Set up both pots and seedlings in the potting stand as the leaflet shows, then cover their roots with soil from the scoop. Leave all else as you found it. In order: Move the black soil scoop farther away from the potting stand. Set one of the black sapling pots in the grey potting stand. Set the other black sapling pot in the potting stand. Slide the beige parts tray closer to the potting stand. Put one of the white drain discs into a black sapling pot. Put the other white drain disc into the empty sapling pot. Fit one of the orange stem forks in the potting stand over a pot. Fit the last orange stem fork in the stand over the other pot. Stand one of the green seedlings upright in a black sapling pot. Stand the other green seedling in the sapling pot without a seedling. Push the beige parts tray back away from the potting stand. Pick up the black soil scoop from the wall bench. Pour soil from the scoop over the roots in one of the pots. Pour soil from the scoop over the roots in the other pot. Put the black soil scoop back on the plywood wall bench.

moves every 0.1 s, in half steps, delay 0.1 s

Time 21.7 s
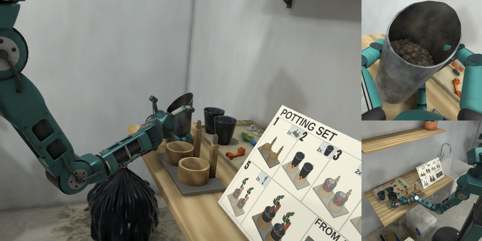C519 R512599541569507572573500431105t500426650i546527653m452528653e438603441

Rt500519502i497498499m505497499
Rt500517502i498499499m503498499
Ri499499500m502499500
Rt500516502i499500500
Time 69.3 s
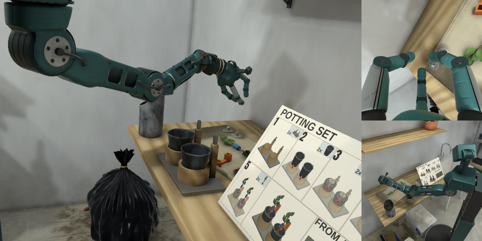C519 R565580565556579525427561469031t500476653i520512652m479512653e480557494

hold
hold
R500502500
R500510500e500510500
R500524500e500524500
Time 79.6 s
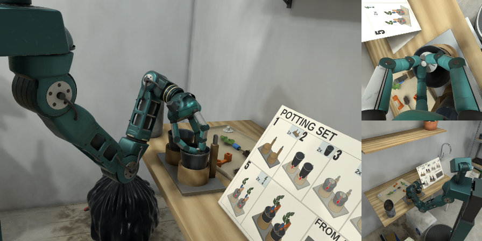C519 R520592467543579456445561557013t500489649i514508651m486508651e465614475

hold
hold
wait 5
R503476507497498499500t500495500i504502500m496502500
R507454517497496499500t500492502i506504501m494504501
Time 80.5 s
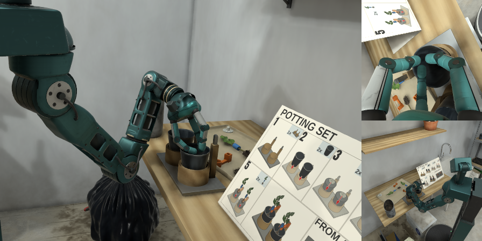C519 R520592467543579456445561557013t500489649i515509651m486508651e465614475

R523450534492488497500t500491502i505503501
R539456549487480495500t500493502i502501501
R556466563484472493500t500496502
R567474570482468492500i500500501
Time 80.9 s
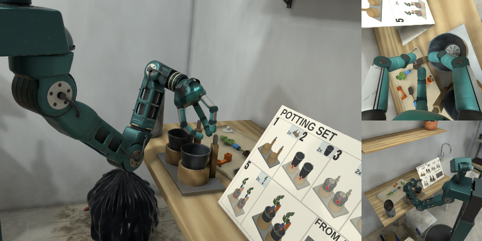C519 R527581475550575456441566546028t500479651i520511652m481511652e468608482

R570482577482466492500t500499501
R566488581484464493500
R562492587487462495500
R556496589489462494500
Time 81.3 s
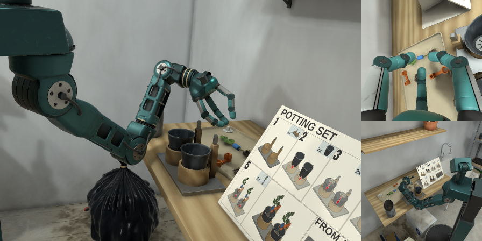C519 R542577492563567460435573521029t500477652i520512653m480511652e469603485

R550502592491464495500
R546506596494464496500
R540512598497462497500
R536516598499462498500
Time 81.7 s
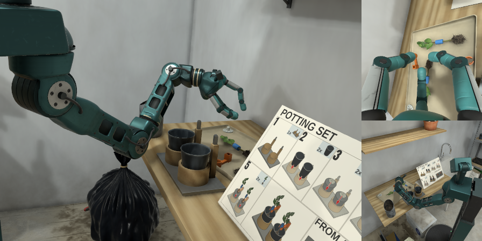C519 R553578513573563474435576499029t500477652i520512653m480511652e471600488

R527520599500462500500
R522522601501462502500
R516526602503462503500
R511530601506462504500
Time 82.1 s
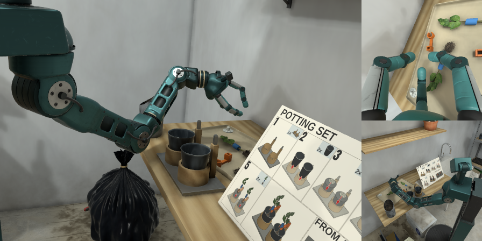C519 R559582535577563494437575481029t500477652i520512653m480511652e472596490

R504532600509462505500
R497534598510464509500
R489536600513464510500
R484538597513464510500
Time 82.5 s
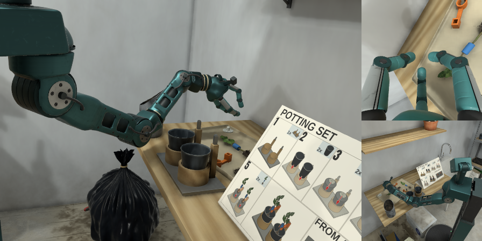C519 R560589557572567517440573469029t500477652i520512653m480511652e473592492

R484540589513468510500
R487542579513472510500
R494544554509480507500
R503542529506490504500
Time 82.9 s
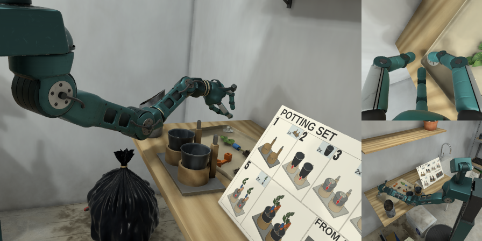C519 R557598576562569537442572462029t500477652i520512653m480511652e474587494

R505526511
R502508504
hold
hold
R505518502500498500500
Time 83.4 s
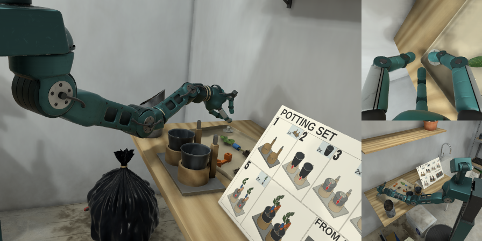C519 R557602578560569540442572461029t500477652i520512653m480511652e475586495

R510536504
R510538504
R509532505
R509528505
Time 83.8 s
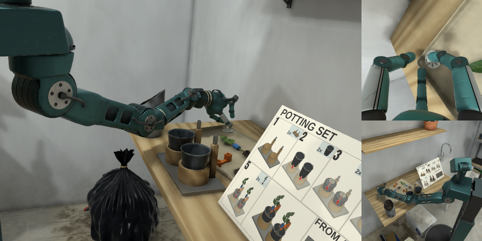C519 R559608579559569541443572461029t500477652i520512653m480511652e476584495

R509526505
R503516503
hold
R498504501m498501501
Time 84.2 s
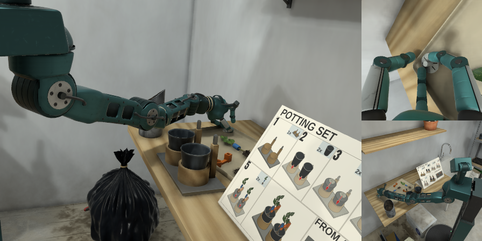C519 R560613580560569541443572461028t500477652i520512653m481511652e477580496

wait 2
Rt500503500i497498500m500500501
Rt500508500i495497500m505497501
Rt500505500m503498501
Rt500505500i495497500m504498500
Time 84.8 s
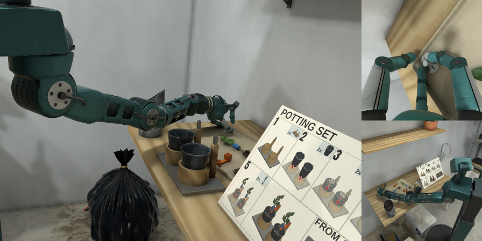C519 R560613580559569541443572461023t500480652i518510653m483510652e477580496

Rt500504500i495497500m504498500
Rt500503499i496498498m504498498
Rt500506497i492495495m509495495
Rt500509495i488493492m513493492
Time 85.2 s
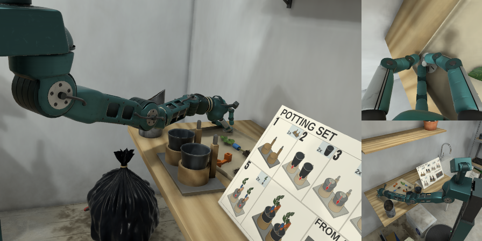C519 R560613580559569541443572461013t500486652i513508653m487508653e477580496

Ri488493493
Rm512493494
Rm512493493
hold
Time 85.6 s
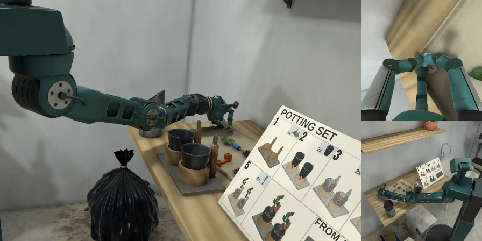C519 R560613580559569541443572461005t500494648i512507651m488507651e477580496

Ri488493493
hold
hold
R499478498
R498454496500502500500
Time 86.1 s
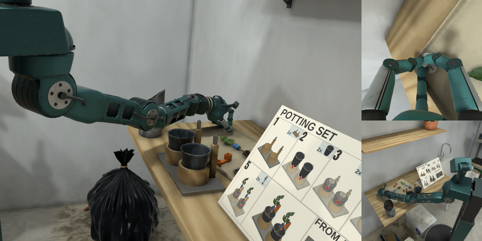C519 R560613580559569541443572461005t500494648i512507651m489507651e477580496

R496438491500504500500
R489430483500506500500
R482422471500510500500
R475414460500516500500
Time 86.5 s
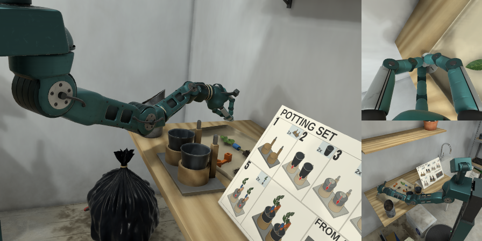C519 R559599577561569539441572463005t500494648i512507651m489507651e476584495

R470410454498518501500
R470410452498520501500
R471412449499522498500
R469414446499524498500
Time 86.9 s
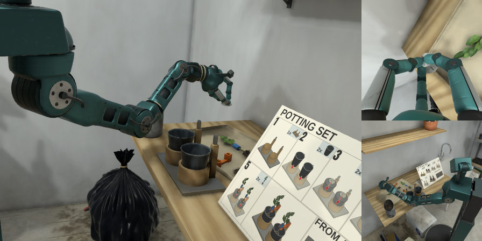C519 R552580567565569530437572471005t500494648i512507651m489507651e473586496

R463428435498528501500
R456444425498532501500
R451466416500536500500
R448484411500538500500m512494493
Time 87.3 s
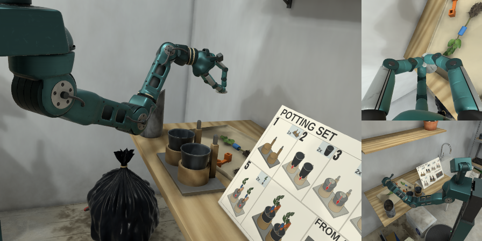C519 R544566552570569517433572484005t500494648i512507651m489507651e469585499

R448494411498538501500m513494493
R448498409498540501500m513494493
R448502409498540501500m513494493
R448506409498540501500m513494493
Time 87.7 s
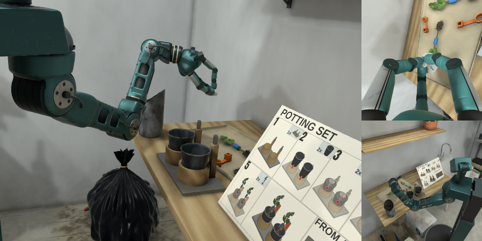C519 R532565532572569498431572503005t500494648i512507651m489507651e462591499

R448510409498540501500m513494493
R448516409497540499500m513494493
R449522413499538498500m513494493
R453528416500536500500t500500501m513494493
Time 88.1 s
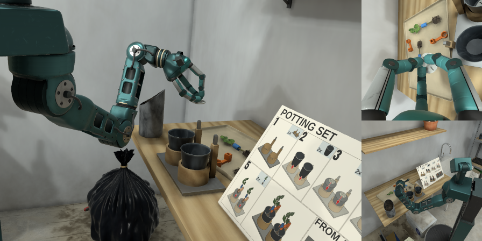C519 R520568512569569478434572521005t500494648i512507651m489507651e457596498

R459536426498532501500m513494493
R467544440498528501500m513494493
R479548463497518499500t500501499m513494493
R491544482497510499500t500500499i488494493m512494493
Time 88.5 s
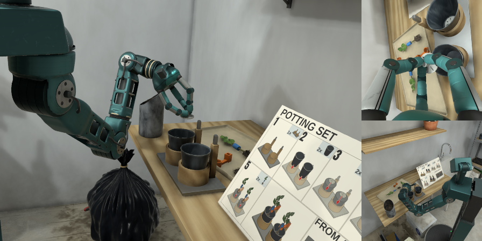C519 R512577498563570465439572535005t500494649i512507651m489507651e453604493

R498526494i489494494m512494494
Ri488494494m512494494
Rt500501500i488494493m513494493
Rm512493493
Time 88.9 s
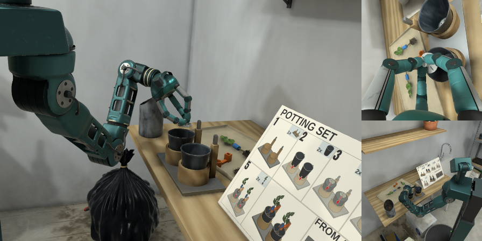C519 R511581497562569463441572535006t500494648i512507651m489507651e452609489

R500502500
R500514500501500502500t500501499
R500526500
R500530500
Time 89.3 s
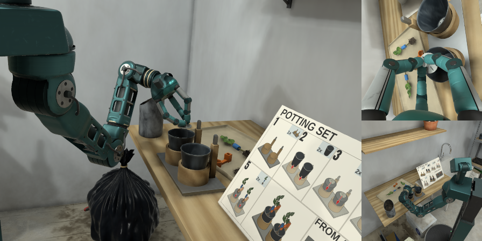C519 R511583497561570463440572536005t500494648i512507651m489507651e452609489

R500528500502500499500
R500528500
R500526500
R500516500
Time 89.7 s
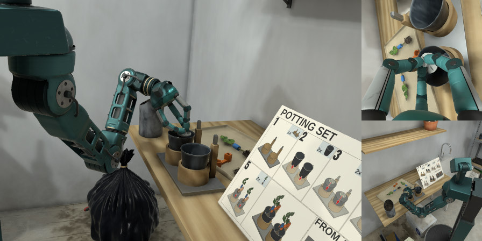C519 R511590497562570463440572536005t500494648i512507651m489507651e450613485

hold
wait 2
Ri494497497m506496497
Rt500499500i499500500m501500500
Ri501500500m499500500
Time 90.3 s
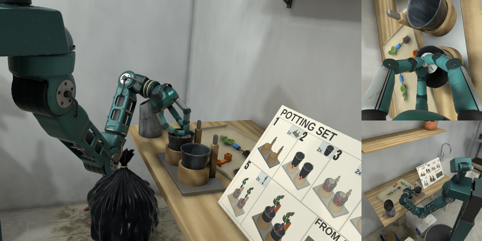C519 R511591497562570463440572536005t500494648i512507651m489507651e450614484

Rt500498501i501501500m499501500
Rt500497500i501501499m498501499
Rt500497500i502501499
hold
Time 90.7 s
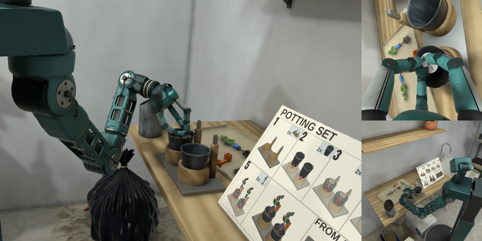C519 R511591497562570463440572536010t500492648i514508652m487508652e450614484

Rt500498500
Rt500495502i500500501m499501501
Rt500495503i500500501
hold
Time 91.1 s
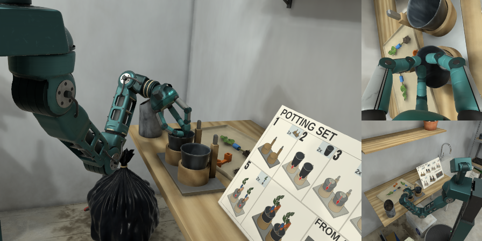C519 R511591497562570463440572536014t500489648i515509651m485508651e450614484

Rt500498501
Rt500497501i501500500m499501500
Rt500497501
Rt500497501
Rt500498501i501501501
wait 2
R498476505t500494500i506503500m494503500
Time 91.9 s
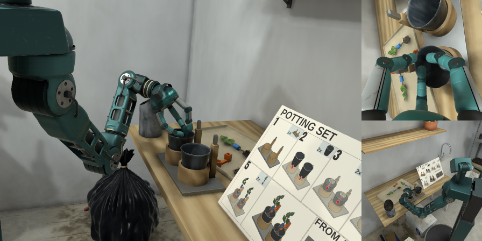C519 R511591497562570463440572536021t500481652i516509652m484509652e450614484

R499454513504500498500i507504500m493504501
R517458532517498493500i505503500m495503500
R538476549532496489500i502501500m498501500
R554490562542496487500
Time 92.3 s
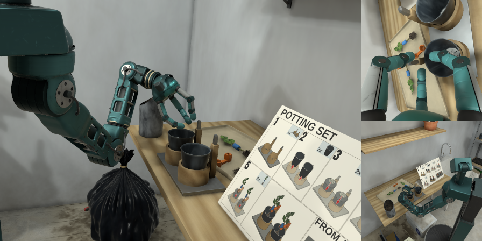C519 R513583502564571470442570542033t500476652i522513652m478513652e452609489

R560498568547496487500
R560498568550496486500
R558494567551496488500
R554492564552498490500
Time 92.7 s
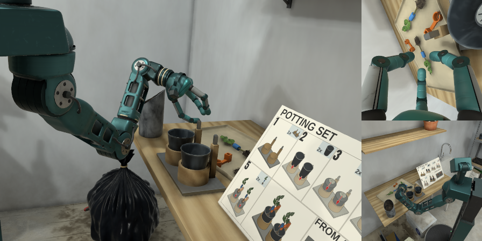C519 R526583517572570496447557563034t500475652i522513652m478513652e457604492

R553490561553500491500
R551488557553502491500
R548486554552502494500
R545486551552502496500
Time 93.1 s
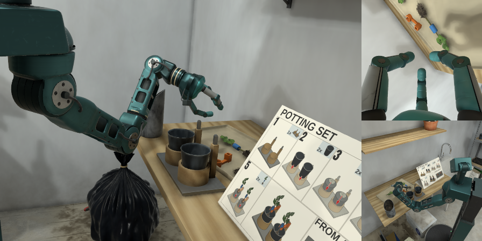C519 R538580531576561521451533581034t500475652i522513652m478513652e463599493

R541484548552504496500
R540482544551504499500
R537480539551506499500
R536480535552506500500
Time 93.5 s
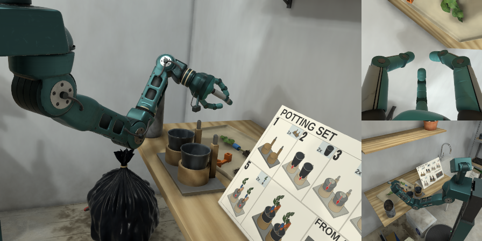C519 R547576541578548540454501589034t500475652i522513652m478513652e468595493

R533482534551508503500
R533482528551510503500
R530484525550510506500
R528484521550510506500
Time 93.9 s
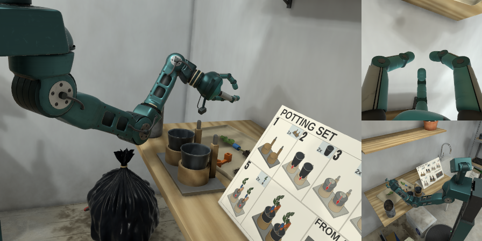C519 R555572548581531549461466586034t500475652i522513652m478513652e472591493

R529486518549512508500
R528488515549512510500
R524490512549514510500
R525494507548516511500
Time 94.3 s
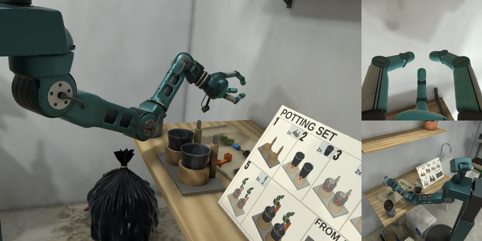C519 R561568552584517551471435570034t500475652i522513652m478513652e475587493

R524494505546516512500
R524498501547516513500
R522502500543516515500
R513502499526510511500
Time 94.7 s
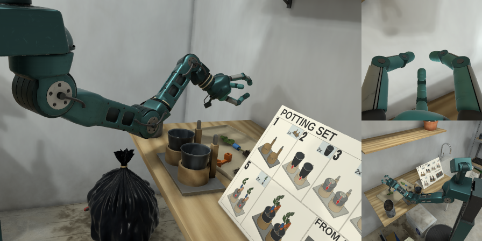C519 R566568553589508544486412546034t500475652i522513652m478513652e478585493

R504498498
hold
hold
R510504498517508506500
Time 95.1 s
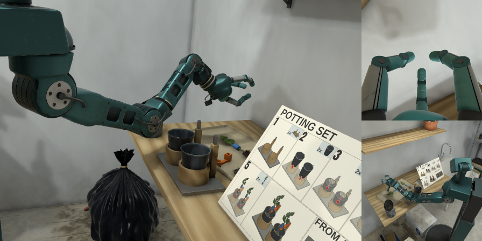C519 R567568553590508542490409539034t500475652i522513652m478513652e479584493

R517508495535518512500
R520510492544522517500
R520512490542522519500
R520514485541522520500
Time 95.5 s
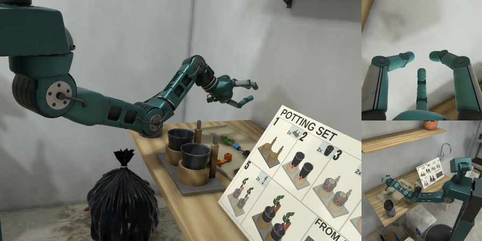C519 R571569551594507532502401515034t500475652i522513652m478513652e480583492

R519518484541522520500
R517518482541524522500
R517520482540524523500
R516522481540524523500
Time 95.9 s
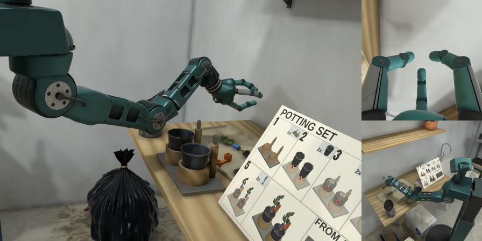C519 R575573547597514518517403483034t500475652i522513652m478513652e483581491

R515524479538524523500
R512524478538526523500
R511524478536526524500
R509524479536526524500
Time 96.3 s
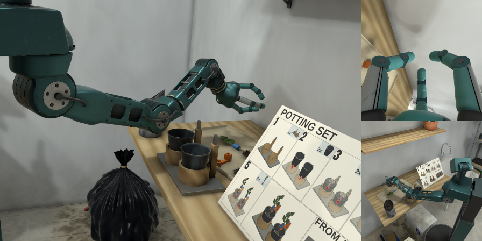C519 R578579542596528505527416452034t500475652i522513652m478513652e486579489

R509524479536526524500
R508524477534526525500
R506522478535526527500
R504522479535526527500
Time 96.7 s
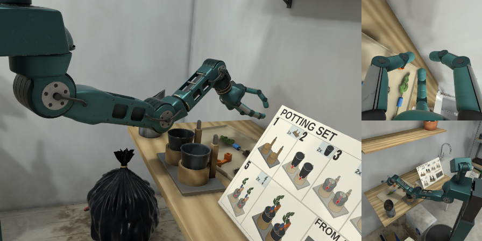C519 R579585537589545496528438427034t500475652i522513652m478513652e489577487

R502522480535528527500
R501520482533528528500
R501518482533526528500
R500516485533526528500
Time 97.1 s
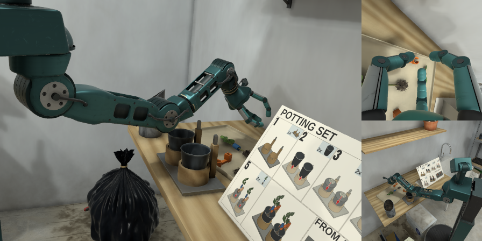C519 R580590533577564493521464409034t500475652i522513652m478513652e492576484

R498514486533526528500
R497510488534526529500
R495508489534526529500
R494504491532526530500
